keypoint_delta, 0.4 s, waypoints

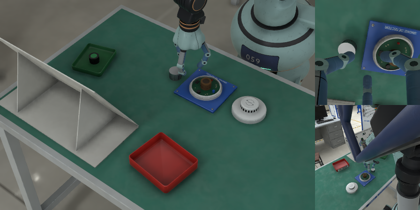R 68 1094 1229, 0 100 0, 54 0 -84, 52, tips 0 -34 147, 30 17 147, -30 17 146. Base. Camera 1172, -2 72 69, 100 3 0

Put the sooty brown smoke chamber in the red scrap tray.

R552506461500501504505501496t500499500i500500500m500500500 B500500500
